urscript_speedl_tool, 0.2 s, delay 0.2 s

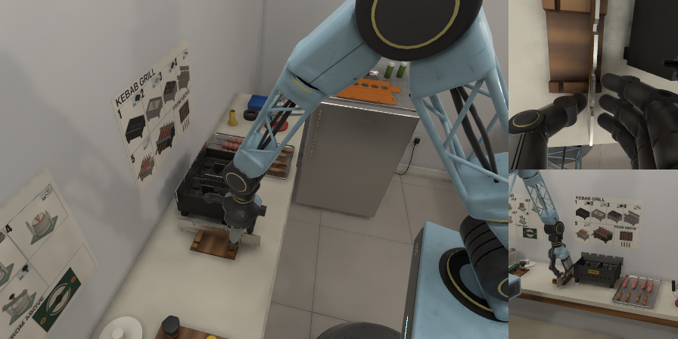R -14 746 564, -6 99 14, 23 -12 96, 14, tips 0 -20 176, 30 18 178, 0 18 179, -30 18 178. Base. Camera 1658, 3 66 75, 100 -4 0

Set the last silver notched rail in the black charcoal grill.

speedl(in_tool([0.000, 0.000, 0.000, 0.00, 0.00, 0.00]), a=5)
rq_move(240)
set_thumb([0.000, 0.016, 0.000])
set_index([0.000, -0.023, 0.000])
set_middle([0.000, -0.025, -0.005])
set_ring([0.000, -0.019, -0.004])
set_base([0.000, 0.000, 0.00])
